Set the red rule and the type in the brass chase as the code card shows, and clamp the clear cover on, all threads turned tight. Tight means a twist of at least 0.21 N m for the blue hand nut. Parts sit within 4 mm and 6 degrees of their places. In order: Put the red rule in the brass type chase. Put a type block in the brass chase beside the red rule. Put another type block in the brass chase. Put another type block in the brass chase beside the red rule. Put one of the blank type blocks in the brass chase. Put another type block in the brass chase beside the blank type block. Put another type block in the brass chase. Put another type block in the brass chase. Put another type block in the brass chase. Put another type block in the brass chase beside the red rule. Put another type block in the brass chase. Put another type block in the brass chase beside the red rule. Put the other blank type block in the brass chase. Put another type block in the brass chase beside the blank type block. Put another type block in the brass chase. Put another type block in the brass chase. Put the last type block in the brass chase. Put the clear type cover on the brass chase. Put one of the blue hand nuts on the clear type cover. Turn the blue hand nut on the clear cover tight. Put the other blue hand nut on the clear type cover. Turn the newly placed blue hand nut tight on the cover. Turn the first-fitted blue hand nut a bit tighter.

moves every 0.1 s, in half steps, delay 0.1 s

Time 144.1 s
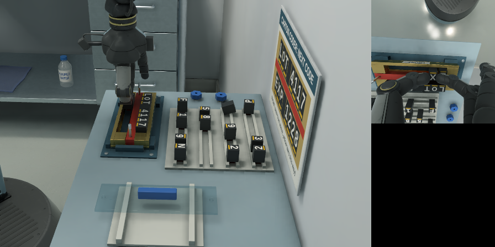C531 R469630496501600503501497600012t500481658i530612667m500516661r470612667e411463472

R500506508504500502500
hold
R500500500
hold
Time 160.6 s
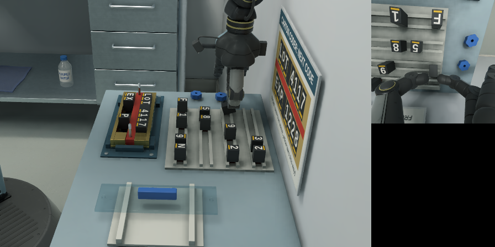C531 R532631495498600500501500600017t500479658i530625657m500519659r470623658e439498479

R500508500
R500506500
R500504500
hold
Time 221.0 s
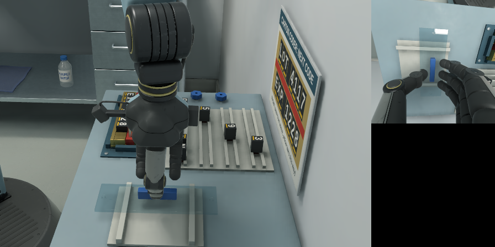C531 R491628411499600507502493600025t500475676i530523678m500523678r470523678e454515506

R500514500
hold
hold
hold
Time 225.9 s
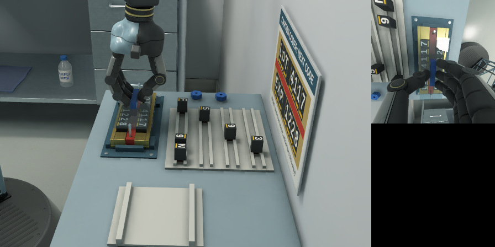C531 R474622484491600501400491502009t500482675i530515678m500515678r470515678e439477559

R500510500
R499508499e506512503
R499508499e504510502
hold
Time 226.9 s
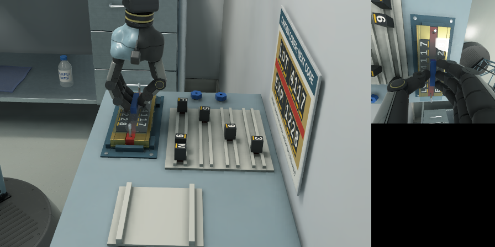C531 R474625484492600501400492502010t500482675i530515678m500515678r470515678e440479559

R500496500
R501486501500504500500t500499500i500501500m500501500r500501500
R507466504500508500500t500499500i500501500m500501500r500501500
R522460515499522499500t500495500i500504500m500505500r500505500
R546472528496546498500t500492500i500509500m500509500r500509500
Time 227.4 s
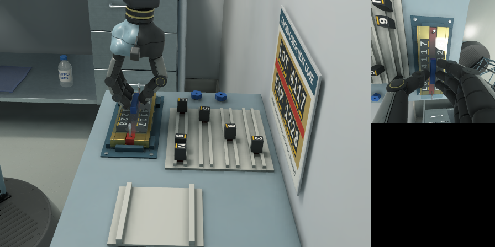C531 R475622485492600501400492505013t500481676i530516678m500517678r470517678e439477560

R564488541496566498500t500490500i500511500m500511500r500511500
R573496544494572497500r500508500
R573498544494574497500
R570500544496574496500
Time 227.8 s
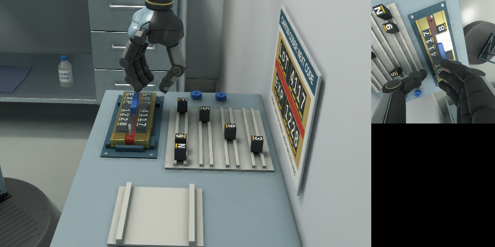C531 R487618492493600501411494545032t500472676i530526678m500527678r470527678e439483570

R570502544496572496500
R568500542496570496500t500499500
R568500542496570496500
R567500541497570494500
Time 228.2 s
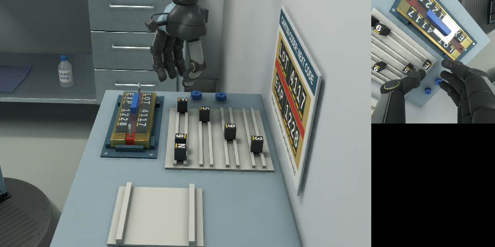C531 R502618501495600500446497584035t500470676i530528678m500528678r470528678e441493579

R567500541499570496500
R567504541499572496500
R568516542499572496500
R564528541499566496500
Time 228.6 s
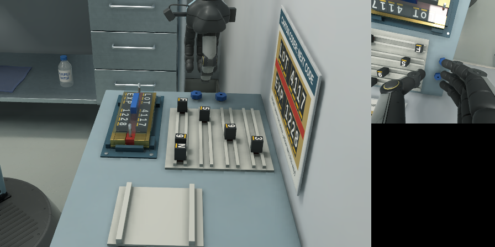C531 R516618510498600500495500600036t500469676i530528678m500528678r470528678e442503584

R543546528500546494500
R521560510502522496500
R506556503500508497500
R500540500
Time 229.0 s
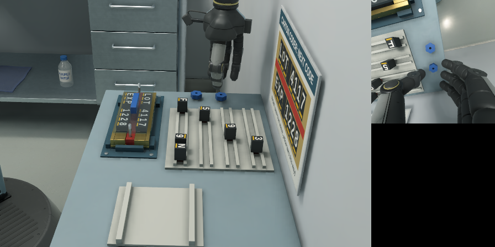C531 R526627516499600500529500596036t500469676i530528678m500528678r470528678e445514585

R499520501
hold
hold
hold
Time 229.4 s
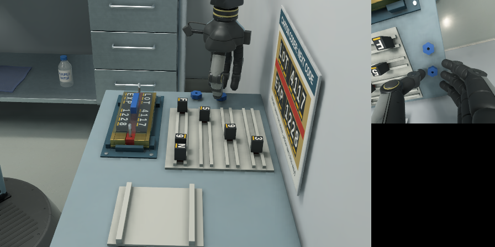C531 R526632516500600500530500595036t500469676i530528678m500528678r470528678e446517585

R503510497
R506522494
R503526494
R501520499
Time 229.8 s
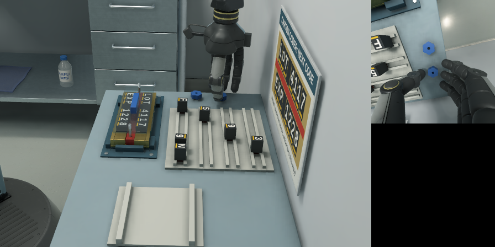C531 R527634516500600500530500595036t500469676i530528678m500528678r470528678e447518584

R500510500
hold
hold
R500502500t500504500i500497500m500496500r500497500
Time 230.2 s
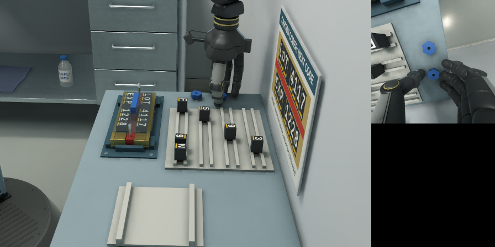C531 R527637515500600500530500595036t500469676i530528678m500528678r470528678e447520584

Rt500505500i500495500m500495500r500495500
Rt500505500m500495500
Rt500505500i500495500m500495500r500495500
Rt500505500i500495500m500495500r500495500
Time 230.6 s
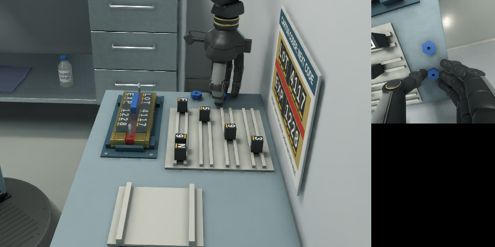C531 R527637515500600500530500595027t500474676i530524678m500524678r470524678e447520584

R500496500t500502500i500499500m500499500r500499500
R500478500t500504498i500499499m500498499r500499499e497490503
R500452500500498500500t500506497i500498499m500496498r500498499e493478507
R497416500500494500500t500507497e487454507
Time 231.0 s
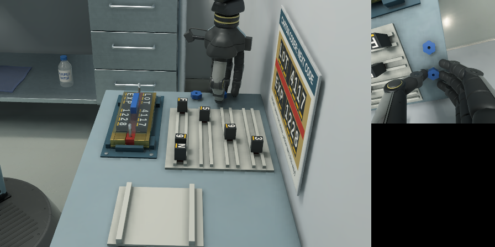C531 R527634515500600500530500596023t500477675i530521677m500523678r470521678e447519584

R493398498500486500500m500495499r500497500e481438507
R482424495501462501500t500504499m500494499e482442504
R470464495501438501500i500499500r500499500
R466490494500424503500m500493498
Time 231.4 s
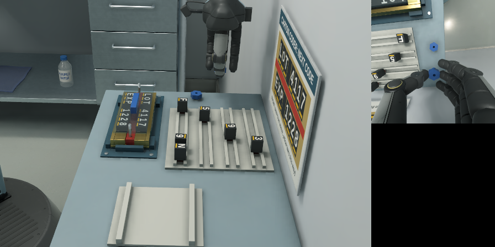C531 R524618515500600500510500599022t500479674i530520677m500524678r470519677e443508585

R466494494499420501500i500499500m500493498
R463498494500420500500t500504499i500499500r500499500
R463500494500422500500m500493498
R463500494499420501500
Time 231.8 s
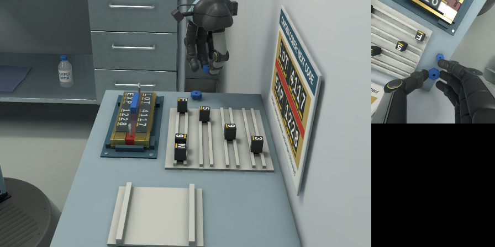C531 R517617514501600500454500589022t500478675i530519677m500523678r470518677e441499585

R465498495499418501500t500505499m500492498
R465498495500418503500
R463498494501418501500i500499500
R463500494501418501500
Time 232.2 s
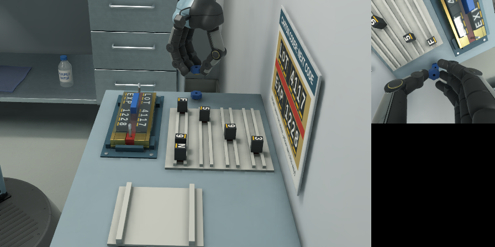C531 R510617513500600500412500548022t500478675i530518677m500523679r470518677e438490582

R463500494500418500500
R463500494499420501500
R463498494499418501500e486460477
R463498494500416500500e485460473
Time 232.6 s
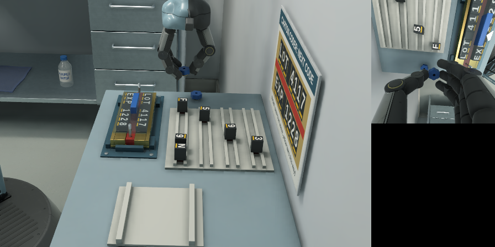C531 R502617512500600500400500490022t500479675i530518677m500523679r470518677e435480576

R461500494501414501500e485456464
R459500492500414503500
R461498493500412500500
R461500494500412500500
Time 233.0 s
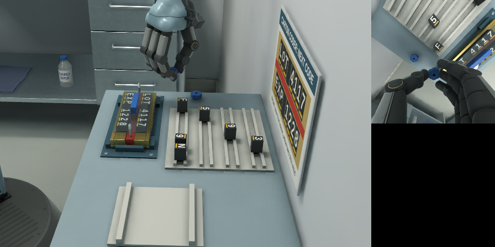C531 R494617510500600500425500434022t500479675i530517677m500523679r470518677e432471569

R461498494500412500500
R461500493500412503500m500491497r500499500
R461498494500410503500
R459500492501408501500
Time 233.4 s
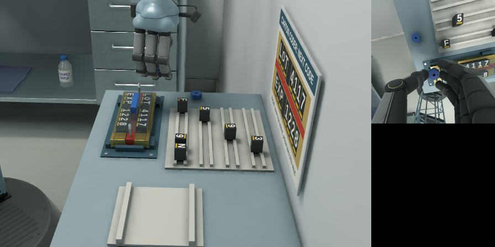C531 R485617509500600499481499402022t500479675i530517677m500523678r470517677e428462559

R456500492500404500500
R456500492500406500500
R462498495501414501500
R469502494501428501500
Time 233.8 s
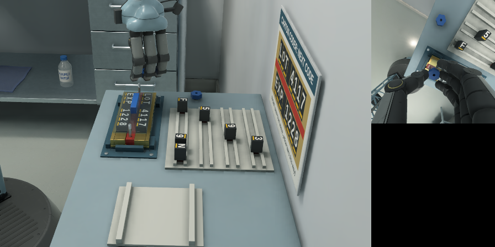C531 R477617508500600499547499412022t500478675i530517677m500523678r470517677e423454546

R479510495501450501500
R486512500501470501500
R494508500
R499502499500498500500
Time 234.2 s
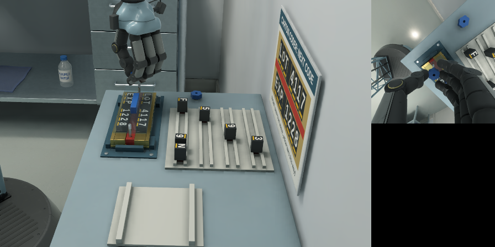C531 R473619507500600500574500432022t500478675i530517677m500523678r470517677e421451538

hold
hold
hold
R503504503
R504506507
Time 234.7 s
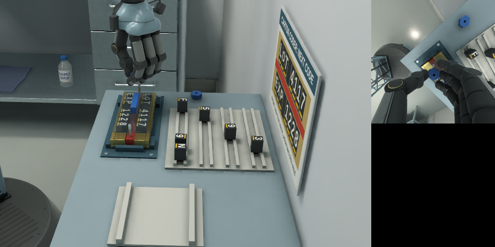C531 R473619507500600500573500432022t500478675i530517677m500523678r470517677e422451538

R505508509
R504506507
R504508504
R501508501
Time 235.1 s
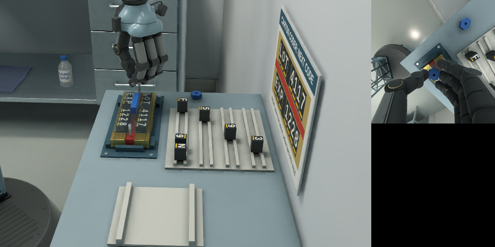C531 R474621509500600500573500432022t500478675i530517677m500523678r470517677e423452538

R500508500
R500508500
R500508500
R500508500
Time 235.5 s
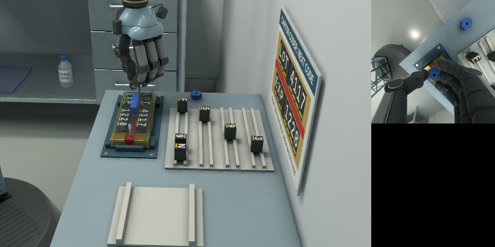C531 R474623509500600500573500432022t500478675i530517677m500523678r470517677e424454538

R499508499
R499508499
R500506500
hold
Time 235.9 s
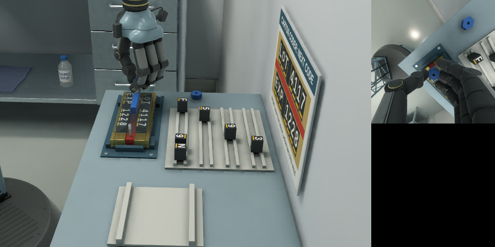C531 R474624509500600500573500432021t500478675i530517677m500523678r470517677e425455538

hold
R499502499500506500500
R500502500500512500500
R500502500500522500500
R500502500500532500500
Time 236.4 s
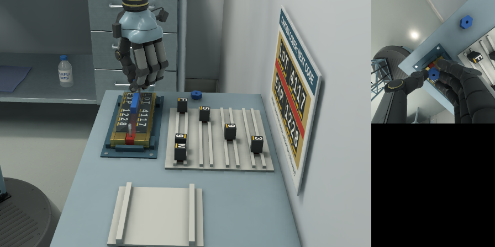C531 R474624509500600500571500429021t500478675i530517677m500523678r470517677e425455538

R500502500500548500500
R500502500500566500500
R500502500500586500500
R500500500500600500500
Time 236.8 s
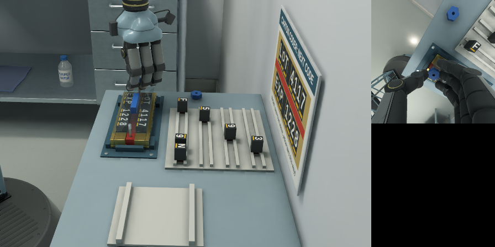C531 R474624509500600500543500410021t500478675i530517677m500522678r470517677e426456543

R501500501500606500500
R503500500500606500500
R501500499500602500500
R501500499500598500500
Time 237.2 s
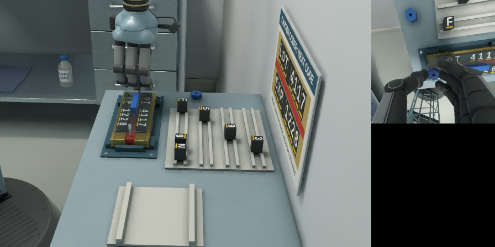C531 R474624509500600500471500404022t500478675i530517677m500522678r470517677e428460554

R501500499500598500500
R501500499499598499500
R501500499499596499500
R501500499500594500500
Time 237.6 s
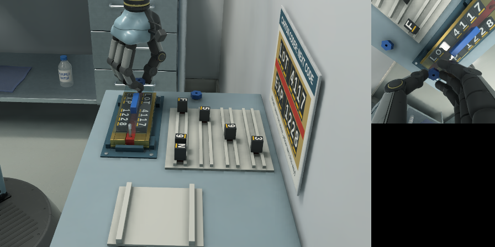C531 R475624509500600500415500447022t500478675i530517677m500523678r470517677e429465565

R501500499500594500500
R501500499500594500500
R500500497500594500500
R500500497500592500500e505536543
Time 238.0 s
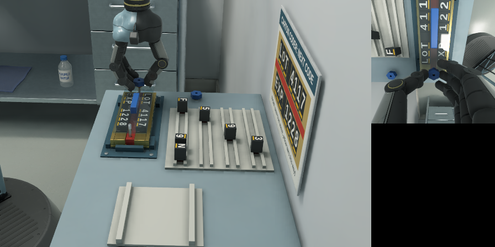C531 R475624509500600500401500514022t500478675i530517677m500523678r470517677e430471574

R499500499500590500500
R499500499500590500500
R499500499500590500500
R500500500500590500500
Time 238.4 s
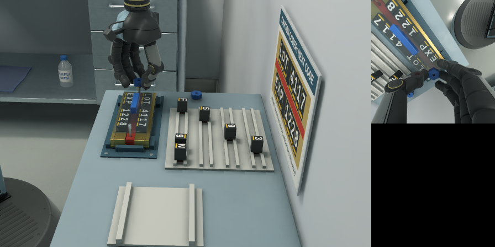C531 R475624508500600501431500572022t500478675i530517677m500523678r470517677e431478582

R500500500499588499500
R499500499500588500500
R499498499500588500500e502534531
R500500500500588500500
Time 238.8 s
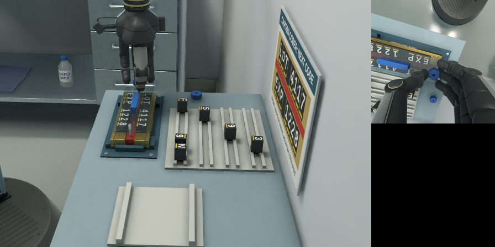C531 R475625508500600500489500599022t500478675i530517677m500523678r470517677e431484588

R499500501500586500500
R497500500500586500500
R499500501500586500500
R499498501499586499500
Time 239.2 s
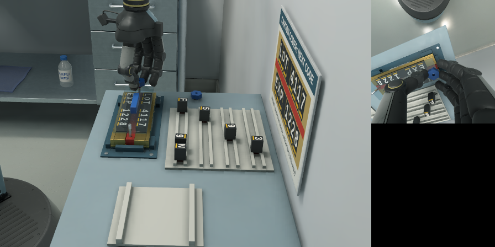C531 R474625508500600500550500587022t500478676i530517677m500522678r470517677e432490593

R499500501500586500500
R499500501500586500500
R500498500500586500500e501526518
R499498501500586500500
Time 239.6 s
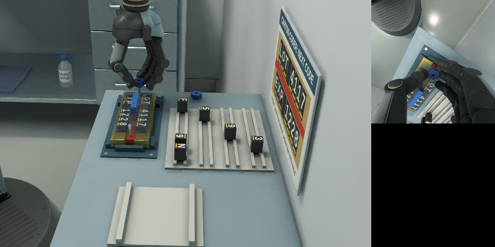C531 R474625508500600500591500541022t500477676i530517677m500522678r470517677e432494596

R499500501500586500500
R499500501500586497500
R500498503500582497500
R501498501500566500500e500518511
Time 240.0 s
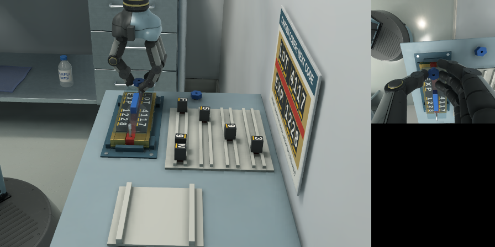C531 R474625508500600500598500479022t500477676i530517677m500522678r470517677e432499600

R501500501500544500500
R500500500500522500500
R500498500
hold
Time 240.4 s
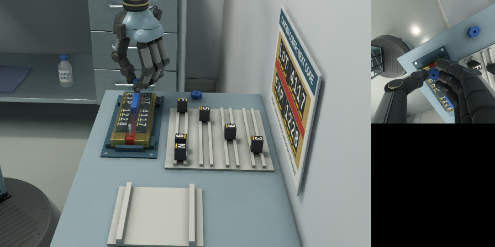C531 R474625509500600500584500446022t500478676i530517677m500523678r470517677e432501602

hold
R500498500500496500500t500504499m500494498
R500496500500492500500t500501500m500499500
R500496500500484500500t500499500m500501500
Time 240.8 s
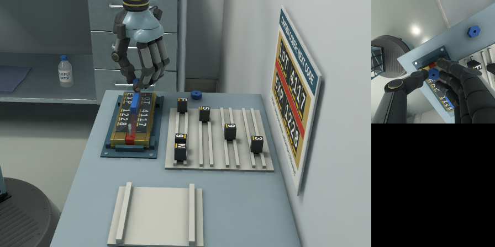C531 R474625509500600500585500447022t500477676i530517677m500523678r470517677e432501601

R499498499500476500500i500501500r500501500
R500498497500458500500t500499500i500502500m500501500r500502500
R500498497500438500500t500499500m500501500
R500500497500424500500t500496500i500505500m500504500r500505500e500486489
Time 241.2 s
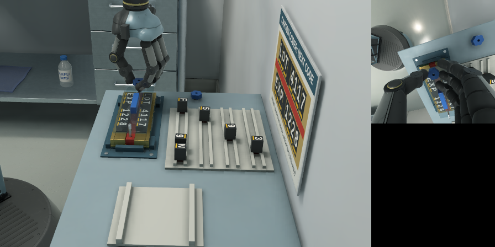C531 R474624509500600500595500469025t500476676i530518677m500524678r470518677e431499601

R500500497500416500500t500493500i500508501m500506500r500509501
R501500499500414500500t500492500i500508501r500509501
R501498499500414500500t500496500i500506501m500502500
R499500499499414501500e500484489
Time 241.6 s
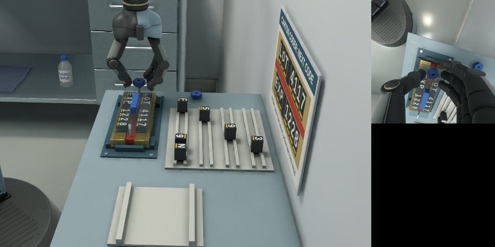C531 R475624508501600500596499529037t500469676i530526678m500530679r470526678e432495597

R499500499500414503500r500502500
R500500500500414500500t500501500i500501500m500499500
R501498499500414500500
R500500500500414500500e500480483
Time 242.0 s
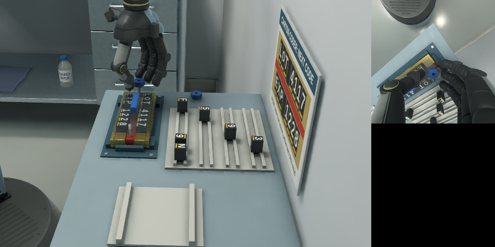C531 R475624508500600500560500580038t500469676i530528678m500529678r470528678e432491594

R501500499500414500500
R500500500500414500500
R500498500500414500500
R500498500500414500500
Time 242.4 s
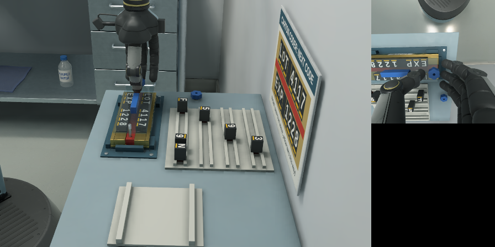C531 R475624508500600500501500600037t500469676i530528678m500529678r470528678e432486590

R500500500499412501500
R500500500499412501500e496478479
R500500500500412500500
R500500500500412500500
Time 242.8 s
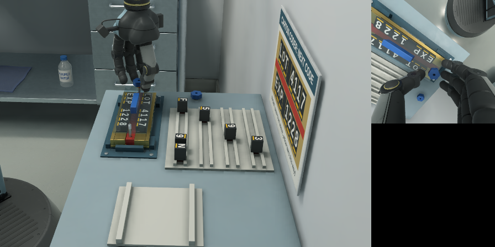C531 R475624508500600500441500581037t500469676i530528678m500529678r470528678e431480584

R500498500500410500500
R500498503500410500500e496474470
R500500503501410501500
R500500500500408500500
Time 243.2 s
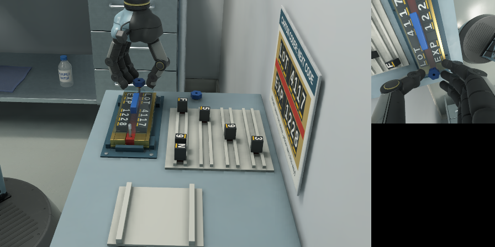C531 R475624509500600500404500528037t500469676i530528678m500529678r470528678e430474577

R500500500500408500500
R497498500500406500500
R499500501500404500500
R497500500500404500500
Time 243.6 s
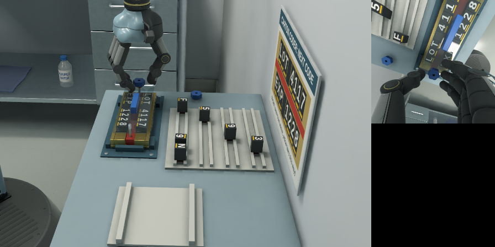C531 R475624509500600500408500461037t500469676i530528678m500529678r470529678e429468569

R497500500500404500500
R499498501500404500500
R500500500501402501500
R499500499501400501500e495480455
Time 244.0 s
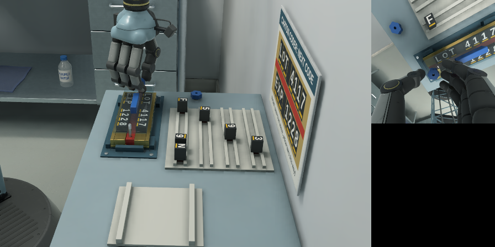C531 R475624509500600500456500410037t500469676i530528678m500529678r470529678e428462558

R499500499500414500500
R499498501500438500500
R499498501500464500500
R499500499
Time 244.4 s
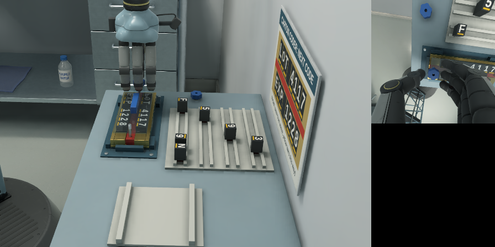C531 R474624509500600500510500401037t500469676i530528678m500529678r470529678e427458550

R499500499500498500500
hold
R500500500t500501500m500499500
R500502500500502500500t500505500i500496500m500495500r500496500
R500502500500506500500t500506500i500495500m500494500r500495500
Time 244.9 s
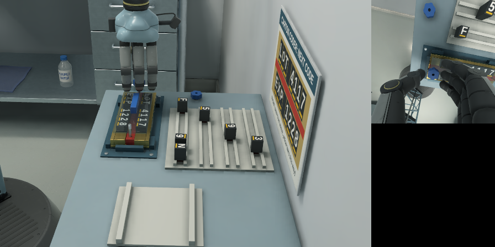C531 R474624509500600500513500401036t500469676i530528678m500528678r470528678e427458549

R499502499500512500500t500506500m500494500r500495500
R499500501500516500500t500505500i500495500m500495500r500495500
R499500501500532500500t500503499i500499500m500498499r500499500
R500498500500554500500t500506498i500498499m500496499r500498499
